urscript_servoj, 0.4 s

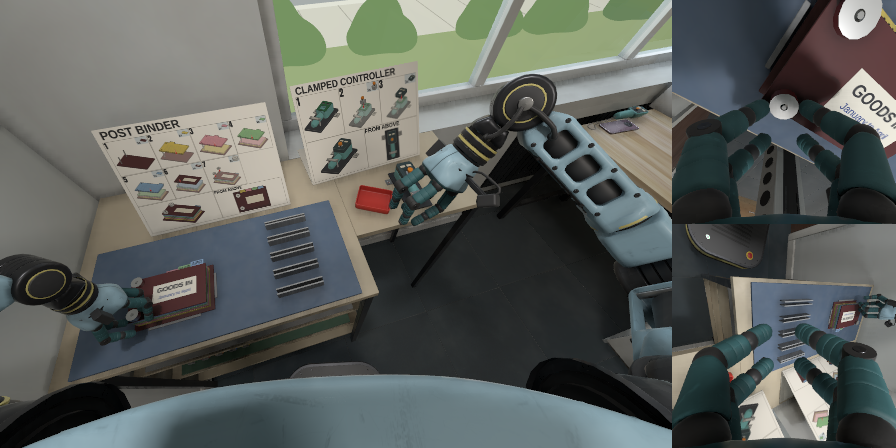R joints 45 53 -35 115 -77 96 124, 390 -145 275, -19 54 -82, -27 78 57, 19, tips 19 -18 131, 19 18 131, -19 18 131, -19 -18 131. L joints 16 105 -60 119 88 -47 157, 269 438 67, -6 -6 -100, 76 -65 0, 25, tips 19 21 131, 19 -20 131, -19 -20 131, -19 21 131. Torso joints 823. Base. Camera 123 -2 652, 55 -3 -84, -5 -100 0
servoj([0.7779, 0.9256, -0.6135, 2.0044, -1.3502, 1.6740, 2.1658]) # right
rq_move(211) # right
set_thumb([0.019, -0.018, 0.131]) # right
set_index([0.019, 0.018, 0.131]) # right
set_middle([-0.019, 0.018, 0.131]) # right
set_ring([-0.019, -0.018, 0.131]) # right
servoj([0.2797, 1.8375, -1.0410, 2.0791, 1.5390, -0.8235, 2.7469]) # left
rq_move(198) # left
set_thumb([0.019, 0.021, 0.131]) # left
set_index([0.019, -0.020, 0.131]) # left
set_middle([-0.019, -0.020, 0.131]) # left
set_ring([-0.019, 0.021, 0.131]) # left
set_torso([0.823])
set_base([0.000, 0.000, 0.0000])

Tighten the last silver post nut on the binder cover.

servoj([0.2702, 1.8352, -1.0318, 2.0748, 1.5238, -0.8471, 2.4404]) # left
rq_move(203) # left
set_thumb([0.019, 0.020, 0.131]) # left
set_index([0.019, -0.021, 0.131]) # left
set_middle([-0.019, -0.015, 0.131]) # left
set_ring([-0.019, 0.016, 0.131]) # left
set_base([0.000, 0.000, -0.0001])
